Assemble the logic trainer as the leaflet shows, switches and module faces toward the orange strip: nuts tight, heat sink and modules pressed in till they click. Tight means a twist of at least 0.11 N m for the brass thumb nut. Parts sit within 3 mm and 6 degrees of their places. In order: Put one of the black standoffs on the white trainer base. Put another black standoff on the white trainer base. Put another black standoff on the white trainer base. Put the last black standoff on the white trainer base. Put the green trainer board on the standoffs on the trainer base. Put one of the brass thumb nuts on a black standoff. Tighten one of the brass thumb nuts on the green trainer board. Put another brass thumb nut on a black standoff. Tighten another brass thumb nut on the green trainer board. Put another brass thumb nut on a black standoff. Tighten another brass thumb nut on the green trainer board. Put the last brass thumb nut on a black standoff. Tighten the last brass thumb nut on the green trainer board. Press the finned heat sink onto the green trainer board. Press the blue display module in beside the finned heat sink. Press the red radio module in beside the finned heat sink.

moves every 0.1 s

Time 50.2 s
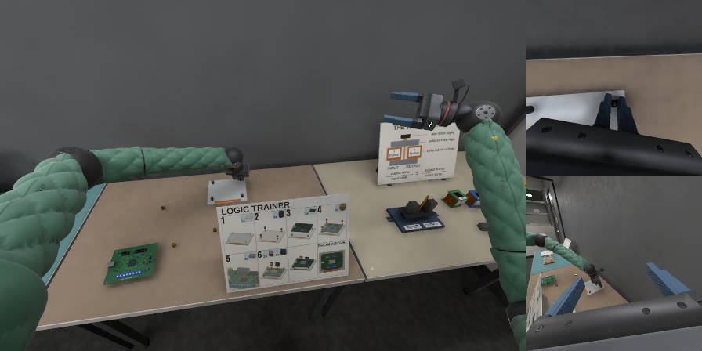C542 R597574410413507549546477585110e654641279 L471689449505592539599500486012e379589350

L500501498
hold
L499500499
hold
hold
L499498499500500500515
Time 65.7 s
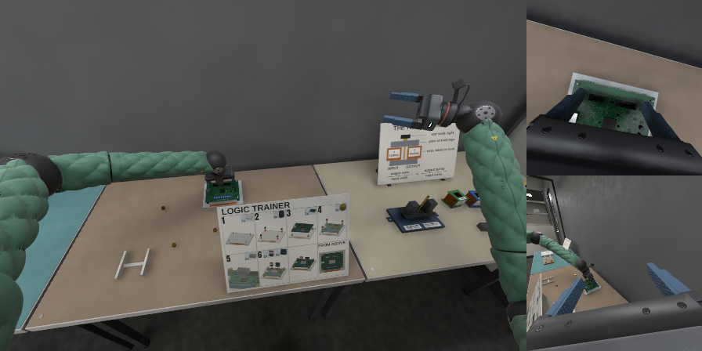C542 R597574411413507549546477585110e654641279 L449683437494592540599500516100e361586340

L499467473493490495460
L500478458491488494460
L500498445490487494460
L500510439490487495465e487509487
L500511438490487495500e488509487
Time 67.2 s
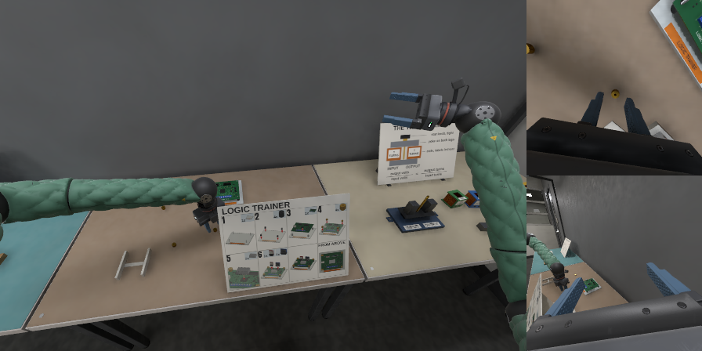C542 R597574411413507549546477585110e654641279 L451686375500600500576500565038e343591322

hold
hold
L499504499
L499510500
L499513501
L499511502
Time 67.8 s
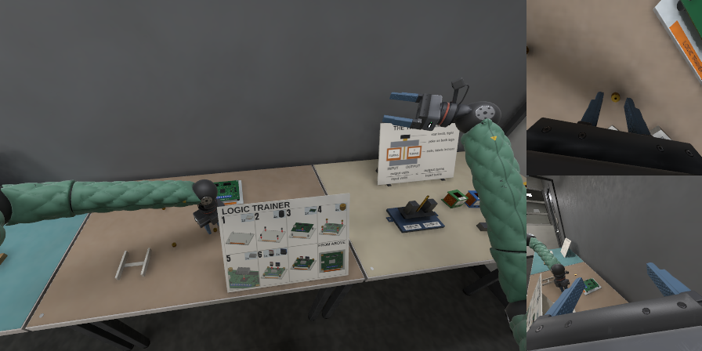C542 R597574411413507549546477585110e654641280 L450690375500600500576500565038e343592322

L499507500
L499505499
hold
hold
L500498499500500500462
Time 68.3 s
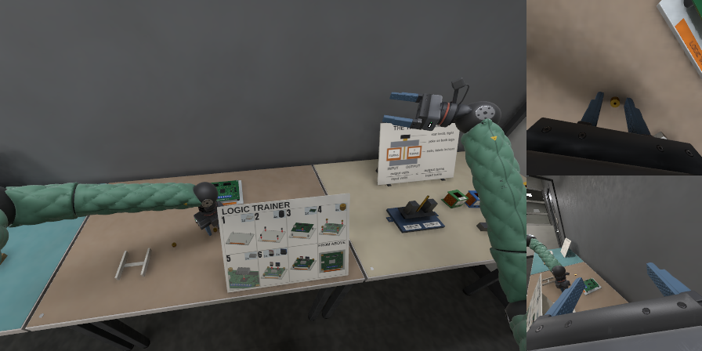C542 R597574411413507549546477585110e654641279 L450693375500600500576500566038e344594322

hold
hold
hold
hold
hold
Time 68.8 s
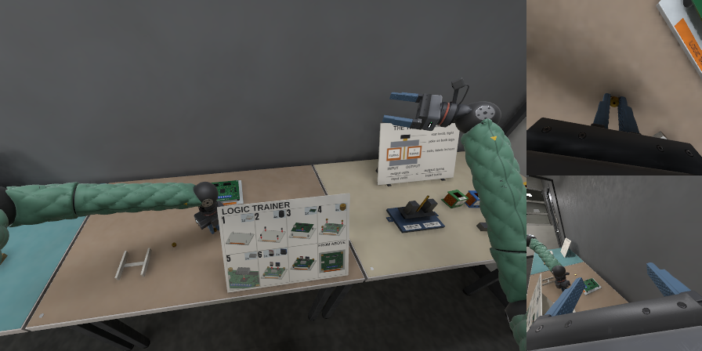C542 R597574411413507549546477585110e654641279 L450692375500600500576500566015e344594322

L499492500500497500500
L497484504500493500500e501493504
L493479517500488500500
L488478530500483500500
L484481539500481500500
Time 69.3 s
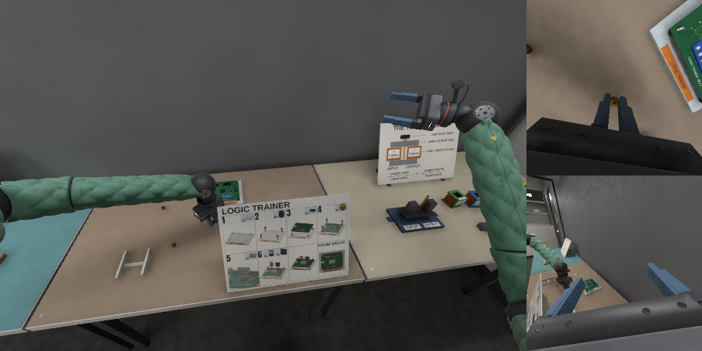C542 R597574411413507549546477585110e654641280 L448686382500600500564500576015e343591323

L482482544500480500500
L482485544500480500500e509496511
L483485544501480500500e510495512
L485487540501482500500
L487489534501485500500
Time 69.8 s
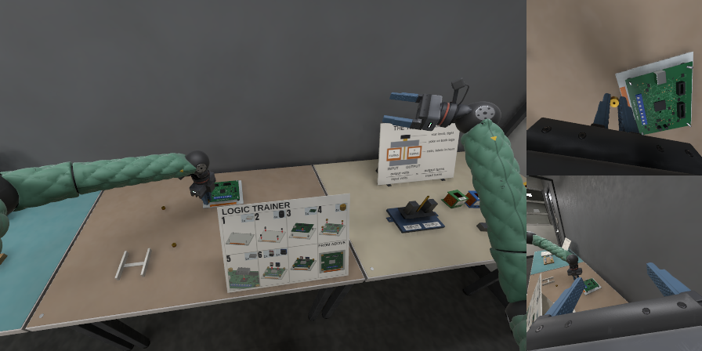C542 R597575411413507549546477585110e654641279 L440678404500600500534500594015e346588326

L491496521500490500500
L494501510500494500500
L497503503
L499501500501499500500
hold
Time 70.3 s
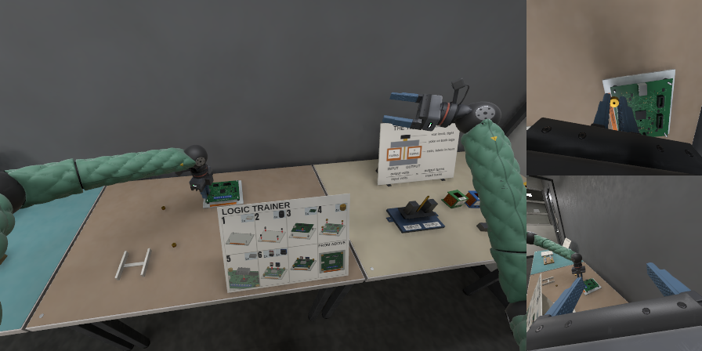C542 R597575411413507549546477585110e654641279 L437678410500600500524500597015e347588327

hold
hold
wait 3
L498503500
L497507500
L497510500
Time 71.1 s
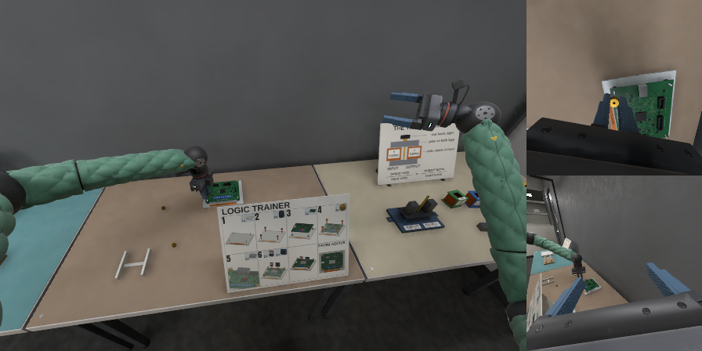C542 R597575411413507549546477585110e654641279 L437680411500600500524500597015e347589327

L498509500
L499507499
L499503499
L500502499
L500502499
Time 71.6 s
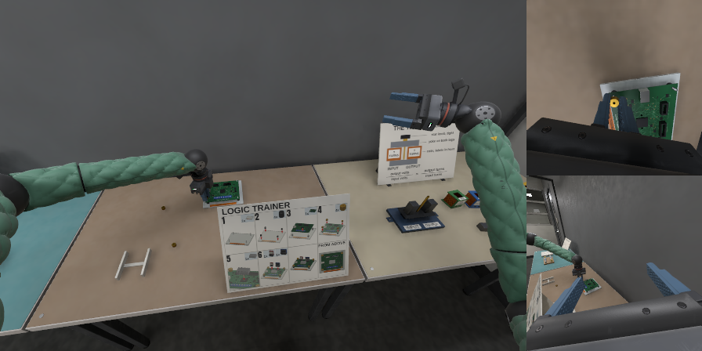C542 R597575411413507549546477585110e654641279 L436684411500600500524500597015e348591327

L500503499
L499503499
L499504499
L499504499
hold
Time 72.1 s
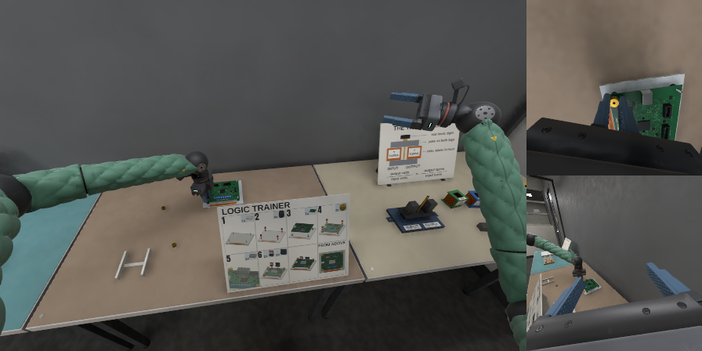C542 R597575411413507549546477585110e654641279 L436686411500600500524500597015e348592327

hold
L499500499500518500500
L499500499500538500500e506495508
L499500499500550500500
L500500499500555500500
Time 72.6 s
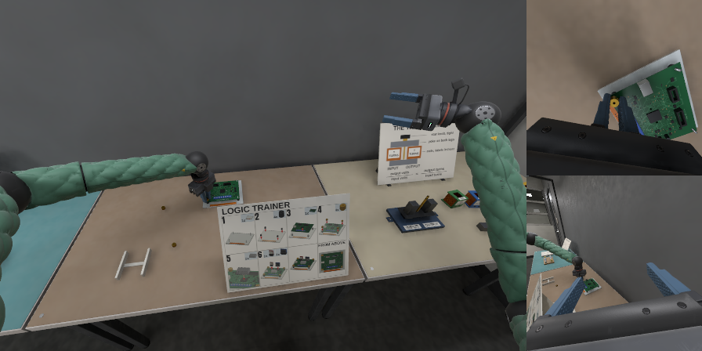C542 R597574411413507549546477585110e654641279 L436686411500600500562500578015e349589329

L500500499500556500500
L500500499500555500500e507495508
L500500499501557500500
L500500499501556500500
L500500499500556500500
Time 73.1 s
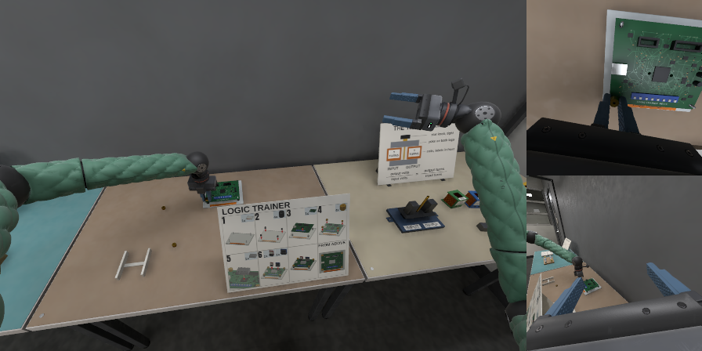C542 R597575411413507549546477585110e654641279 L436686411500600500599500490015e349586330

L500500499500555500500e507495508
L500500499500555499500
L501500499500555499500
L500500498500556500500
L500499498500557500500e507495508
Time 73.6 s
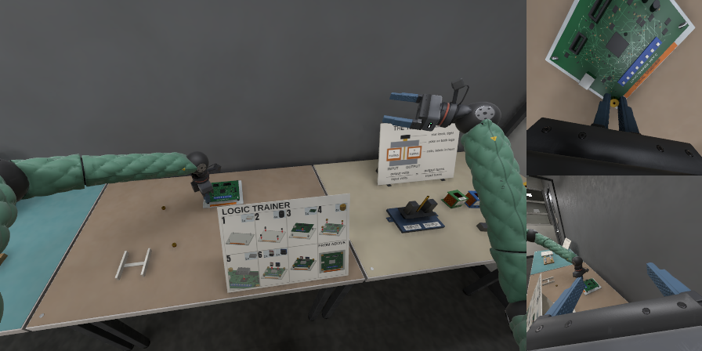C542 R597575411413507549546477585110e654641279 L436686411500600500547500412015e350583331

L500499498500556500500
L500499498500555500500
L500499498500555500500
L500499498500556499500e507497507
L500499498500557499500
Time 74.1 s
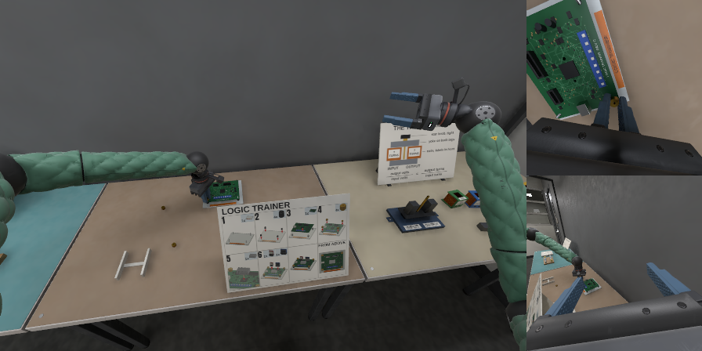C542 R597574411413507549546477585110e654641279 L436686411500600500452500412015e350579332

L500499498500557500500
L500499498500555500500
L500499498500555500500e508496508
L499499498500556500500
L499499499500554500500
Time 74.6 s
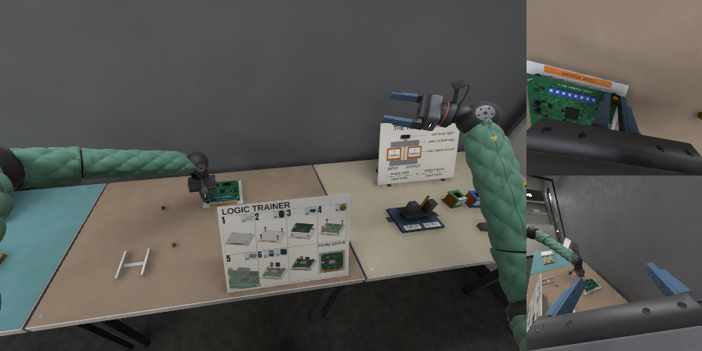C542 R597574411413507549546477585110e654641279 L436686411500600500400500492015e351576334

L499499499500545500500
L499499499500531500510
L499499499500515500507
L499499499500501500500
L499499499500480500500
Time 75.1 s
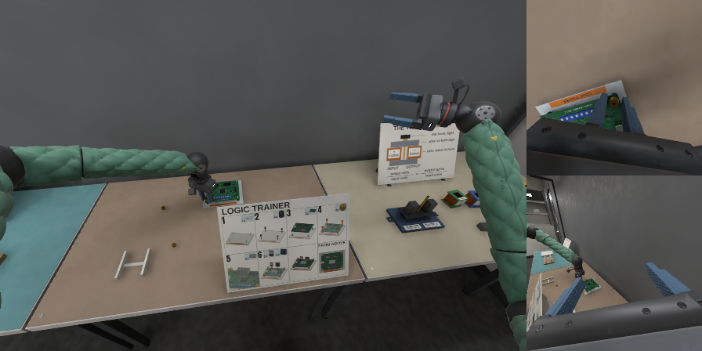C542 R597574411413507549546477585110e654641279 L436686410500600500407500538022e351575334

L500498499500462500500e506506504
L500499499500449500500
L500499499500445500500
L499500498500442500500e504508502
L500498499500442500500
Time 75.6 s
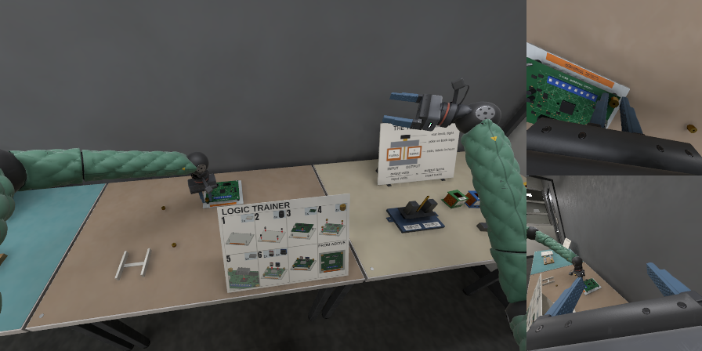C542 R597575411413507549546477585110e654641279 L436686410500600500410500456022e350577333

L500498500500442500500
L500499500500443500500
L499499499500443500500e505507503
L499499499500442500500
L500498500501441500500
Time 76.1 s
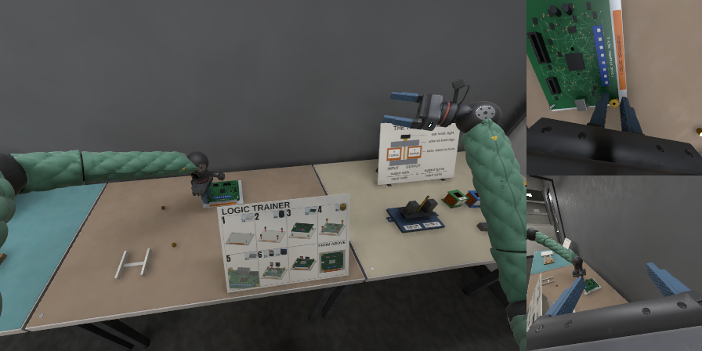C542 R597574411413507549546477585110e654641279 L437686411500600499491499400022e350580332

L500499499500442500500
L499499500500443500500
L498499499500443500500e505509502
L499499499500443500500
L499498499500443500500
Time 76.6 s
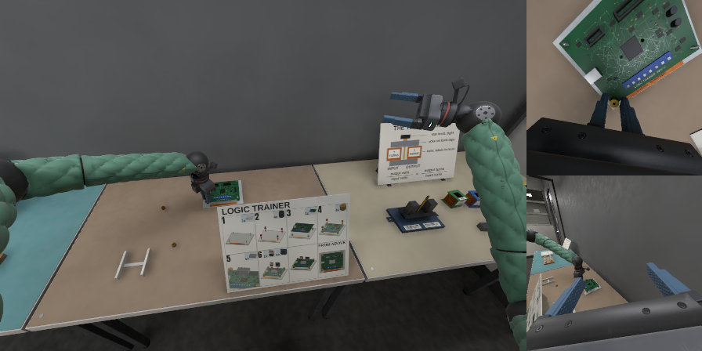C542 R597574411413507549546477585110e654641279 L437686411500600500581500441022e349584331

L499499499500443500500
L499499500500441501500e505509502
L499499499500442500500
L499499499500442500500
L498499499500442500500e505510501
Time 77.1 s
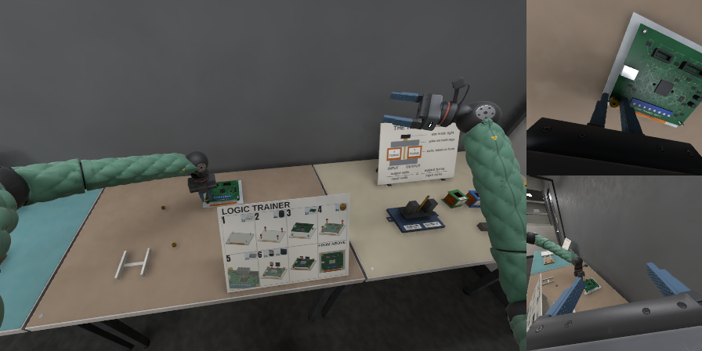C542 R597574411413507549546477585110e654641279 L436686411500600500592500538022e349588329

L499498499500442500500
L499499498500442500500
L499500498500443500500e505511501
L500499499500443500500
L500498499500445500500
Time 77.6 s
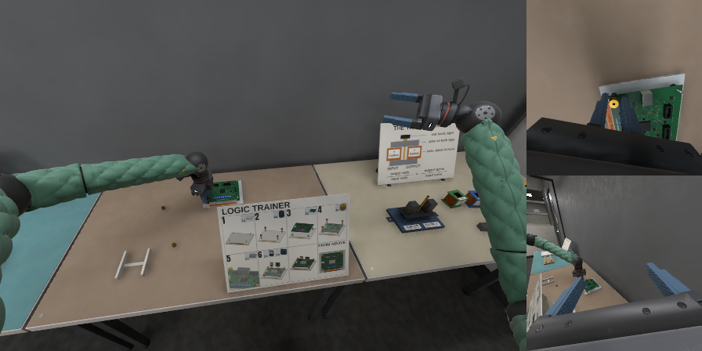C542 R597574411413507549546477585110e654641279 L436686411500600500515500599022e348592327

L500499498500456500500
L499498499500468500478
L499499499500484500500
hold
hold
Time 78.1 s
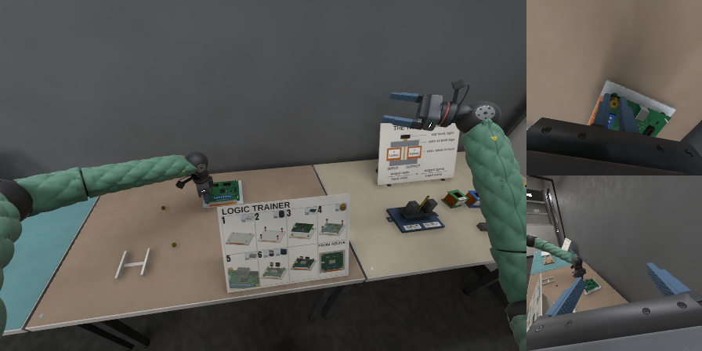C542 R597574411413507549546477585110e654641279 L436686411500600500468500595015e348594326

L500499499500501500500
hold
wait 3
L500499499500519500500e506497507
L500499500500539500500
L500499500500553500500
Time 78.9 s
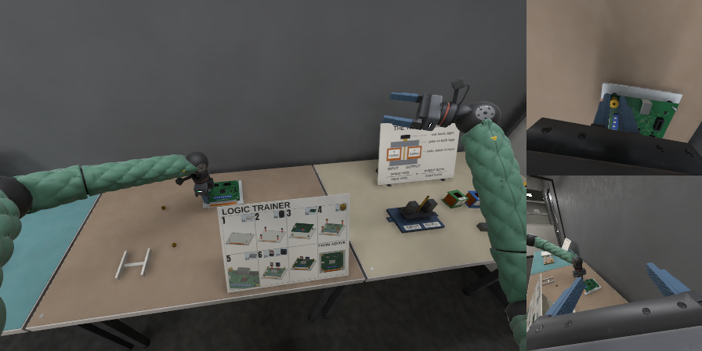C542 R597574411413507549546477585110e654641279 L436686411500600500503500600015e349593327

L500499500500556500500e506494508
L500499499500557500500
L500499499500558500500
L500499499500557500500
L500499499500558500500e506494508
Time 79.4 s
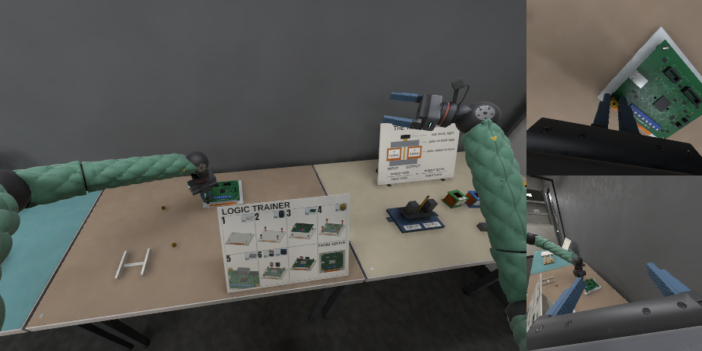C542 R597575411413507549546477585110e654641279 L436686411500600500586500550015e349589329

L500499499500558500500
L500499499500558500500
L500499498500557500500e506495507
L500499498500557500500
L500499498500558500500
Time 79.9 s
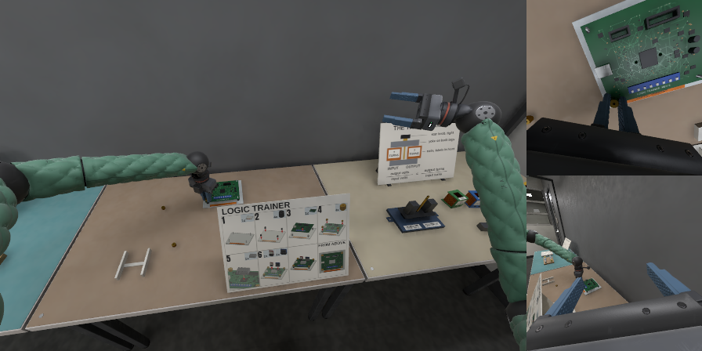C542 R597574411413507549546477585110e654641279 L437686411500600500588500452015e349584331

L500499498500558500500
L500499498500557500500e507495508
L499499498500558500500
L499499498500557500500
L499498498500558500500
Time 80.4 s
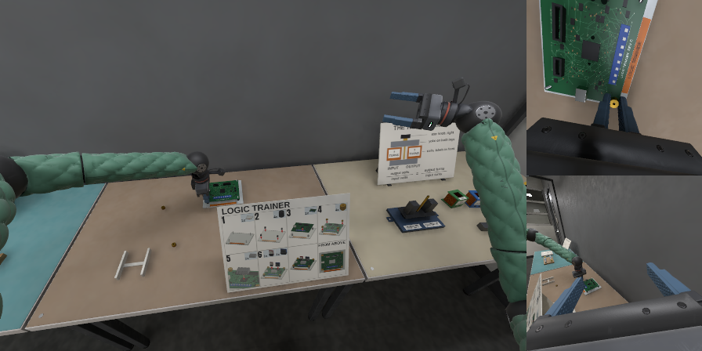C542 R597574411413507549546477585110e654641279 L437686411500600500504500400015e350581332

L499498499500557500500e507496507
L499498499500557500500
L499498499500558500500
L499499499500558500500e507497507
L499498499500558500500
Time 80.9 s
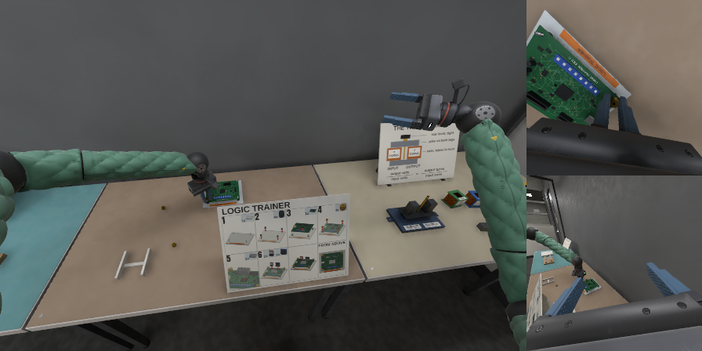C542 R597574411413507549546477585110e654641279 L437686411500600500418500443015e350578333

L499498499500559500500
L499498499500559500500e507496507
L499498499500555500500
L499498500500545500500
L499499499500533500510
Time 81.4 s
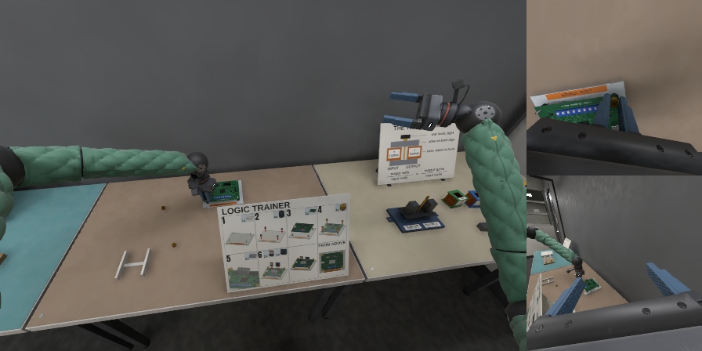C542 R597574411413507549546477585110e654641279 L436686410500600500405500530015e351575334

L499498499500517500507
L500498499500502500500
L500498499500480500500
L500499499500462500500e506506504
L499499499500449500500
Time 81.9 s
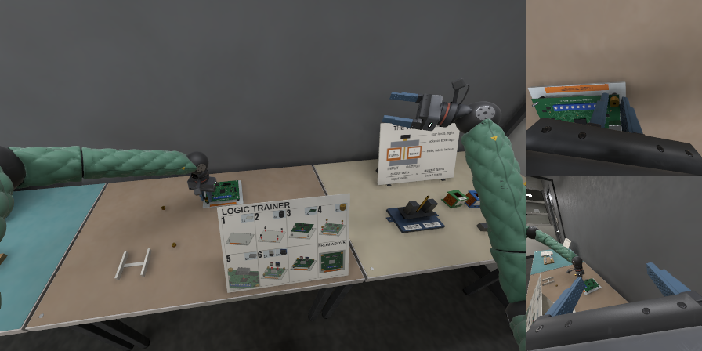C542 R597575411413507549546477585110e654641279 L436686411500600500400500505022e351576334

L499499499500444500500
L499500498500442500500e504509502
L500499499500442500500
L500498500500442500500
L500498500500442500500
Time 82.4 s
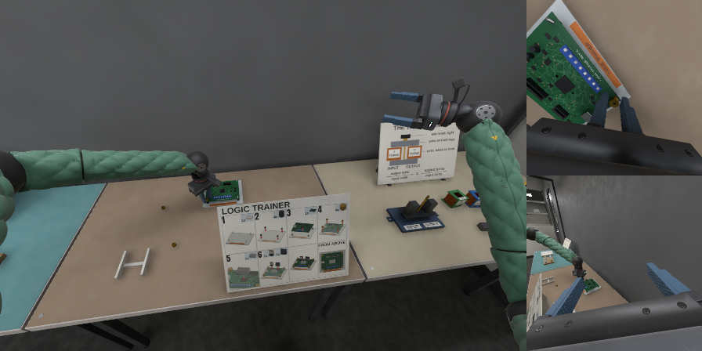C542 R597574411413507549546477585110e654641279 L437686411500600500444500417022e350578333

L500499499500442500500e505509502
L499500499500443500500
L499499500500442500500
L499499499500442500500e504510501
L499499499500443500500
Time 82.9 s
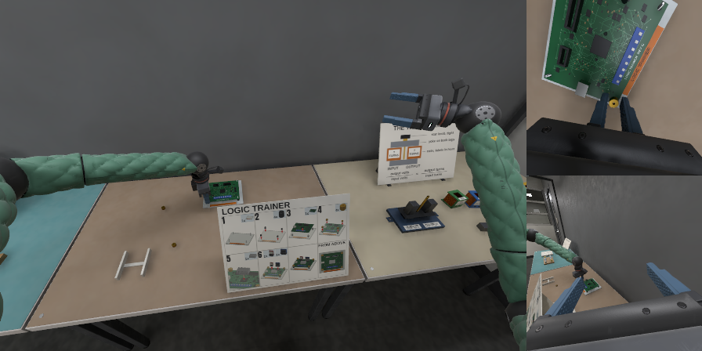C542 R597574411413507549546477585110e654641279 L437686411500600499541499409022e350582332

L499498499500443500500
L499499499500441501500e505509502
L499499499500443501500
L500499500501443500500
L499499500500442500500e504509501
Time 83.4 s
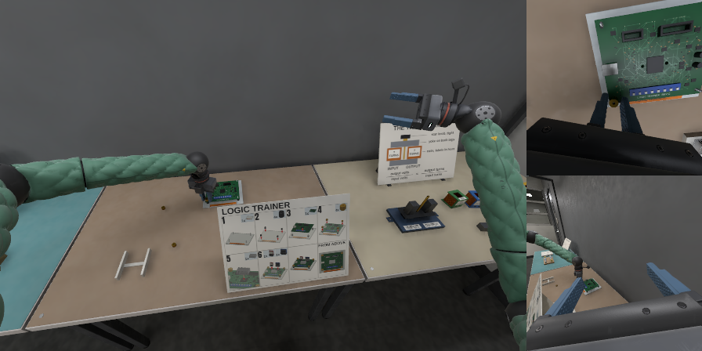C542 R597574411413507549546477585110e654641279 L437686411500600500599500487022e349586330

L499498499500442500500
L499498499500441500500
L499500498500442500500
L499499499500443500500e505508502
L499499499500443500500
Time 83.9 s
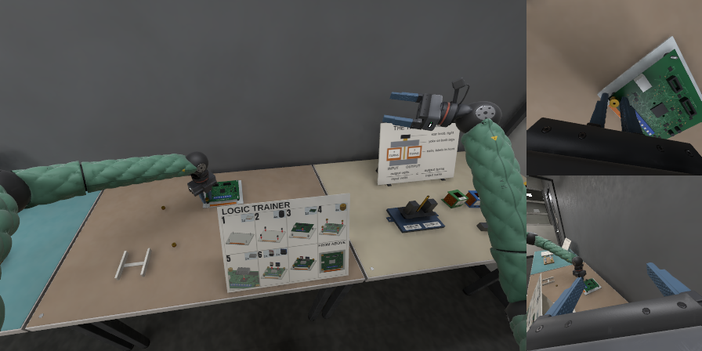C542 R597574411413507549546477585110e654641279 L436686411500600500562500579022e349589328

L499498499500443500500
L499499498500443500500
L499499499500445500500
L499499499500455500500e505507502
L499499499500468500478
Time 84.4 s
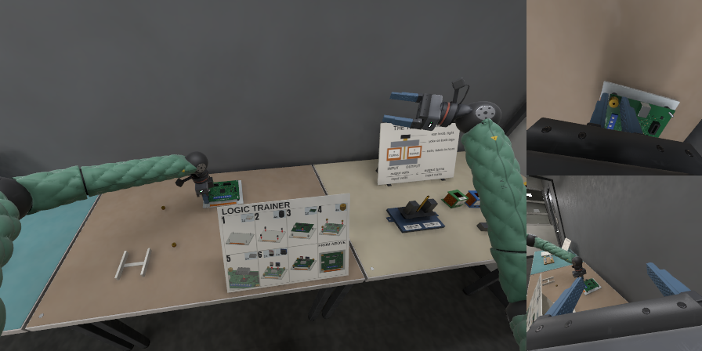C542 R597574411413507549546477585110e655641279 L436686411500600500476500597022e348593327

L500499498500484500500
L500499498
L500499499500501500500
hold
hold
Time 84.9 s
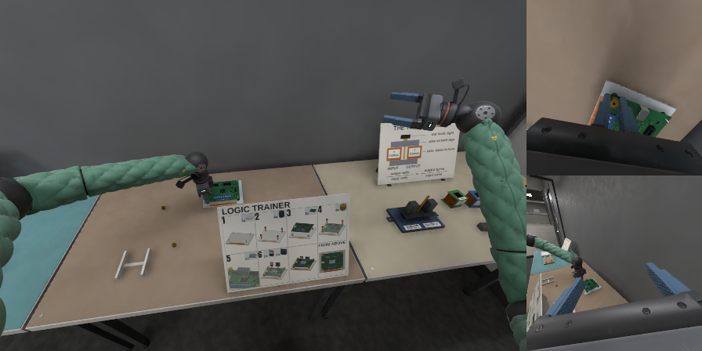C542 R597574411413507549546477585110e654641279 L436686411500600500469500595015e348593327

L500499499500500500500
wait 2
L500499499500519500500
L500499499500539500500
L500499499500552500500
L500499499500556500500e507494509
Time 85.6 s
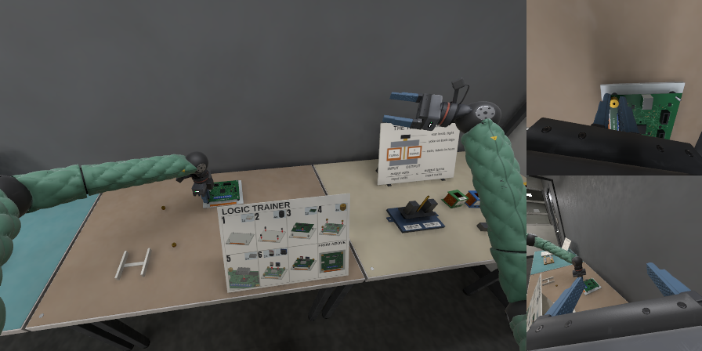C542 R597574411413507549546477585110e654641279 L436686411500600500522500598015e349592327

L500499500500559500500
L500499499500558500500
L500499499500557500500
L500499499500558500500e507493509
L500499499500558500500
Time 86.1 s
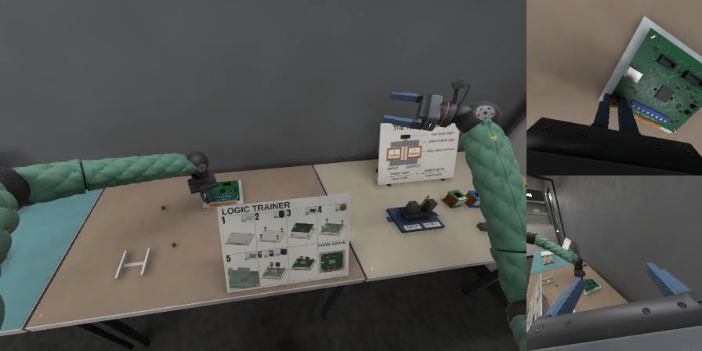C542 R597574411413507549546477585110e654641279 L436686411500600500595500531015e349588329

L500499499500557500500
L500499499500557500500
L500499499500557500500e506495507
L500499498500558500500
L500499498500558500500
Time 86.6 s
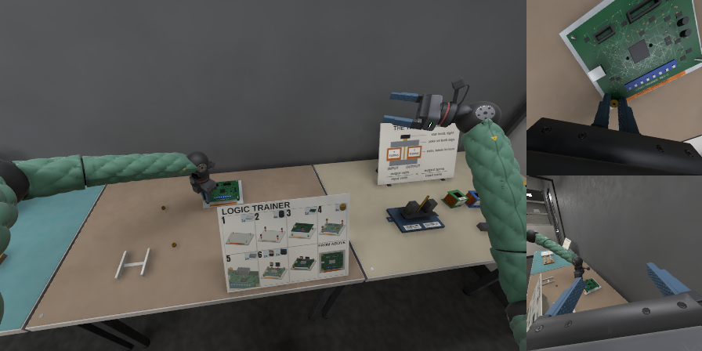C542 R597574411413507549546477585110e654641279 L437686411500600500576500435015e350584331

L500499498500558499500e506495507
L499499498500558499500
L499499498500557500500
L499499498500558500500
L499499499500557500500e507496507
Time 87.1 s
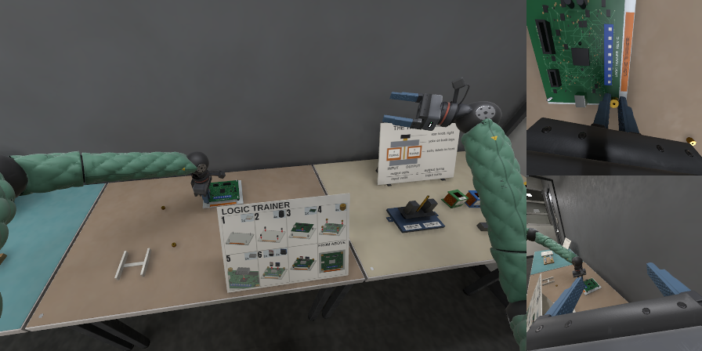C542 R597574411413507549546477585110e654641279 L437686411500600500485500401015e350580332

L499498499500558500500
L499498499500558500500
L499498499500559500500
L499498499500558500500e507497507
L499498499500557500500
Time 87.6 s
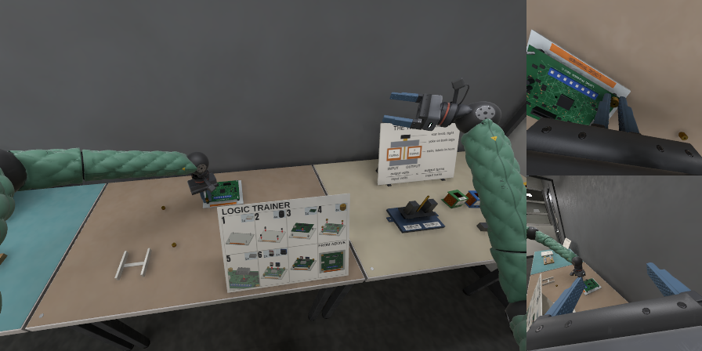C542 R597574411413507549546477585110e654641279 L436686410500600500407500463015e351577333

L499498499500558500500
L499498499500555499500e507496507
L499498499500545499500
L499498500500531500510
L499498500500516500507
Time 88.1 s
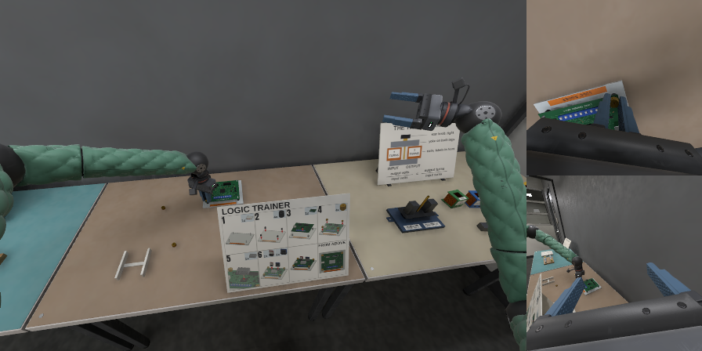C542 R597574411413507549546477585110e654641279 L436686411500600499407500538016e351574334

L500498499500501500500
L499499498500480500500
L500499499500462500500
L499499499500449500500
L500499499500444500500e505507503
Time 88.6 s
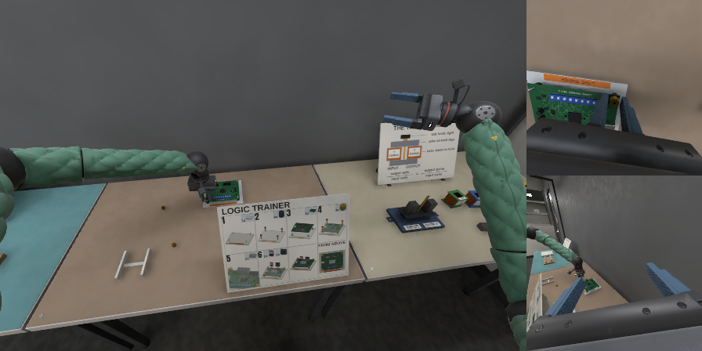C542 R597574411413507549546477585110e654641279 L436686411500600499401500485022e351576334

L500500498500443500500
L500498499501442500500
L500499499500443500500
L500499500500442500500e505507503
L500499500500443500500
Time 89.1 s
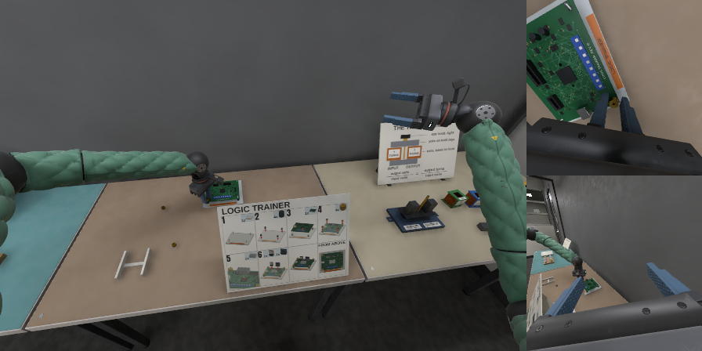C542 R597574411413507549546477585110e655641279 L437686411500600500462500407022e350579333

L499498500500443500500
L499499499500443500500
L499499499500443500500
L499499499500442500500e505509502
L499499499500443500500
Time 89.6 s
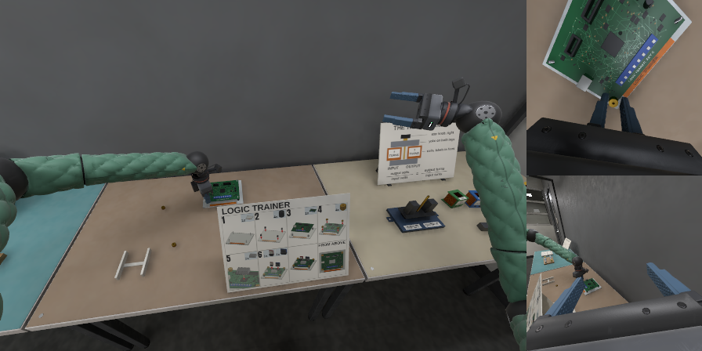C542 R597574411413507549546477585110e655641279 L437686411500600500559499419022e350582331

L499498500500443500500
L499499499500442500500
L499499499500441500500e505509502
L499499499500442501500
L499498500500443501500
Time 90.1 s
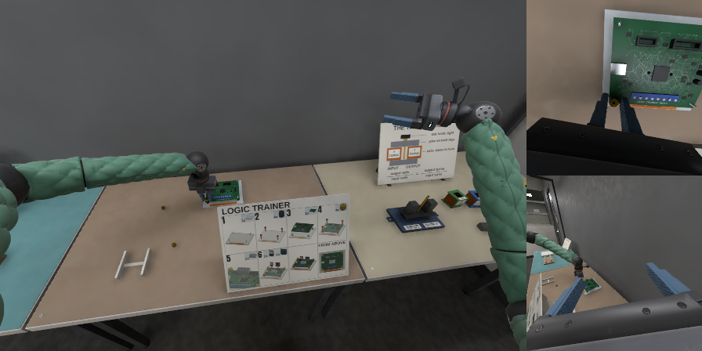C542 R597574411413507549546477585110e654641279 L436686411500600500600500508022e349585330

L499499499500443500500
L499499499500442500500e504510500
L499499499500442500500
L499499499500441500500
L498500498500442500500e504511500
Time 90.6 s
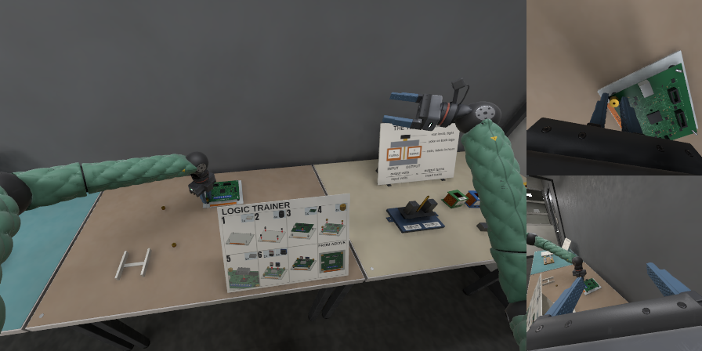C542 R597575411413507549546477585110e654641279 L436686411500600500545500589022e349590328

L499498498500442500500
L500499498500444500500
L500499499500454500500e506509502
L499499499500467500478
L499498499500484500500
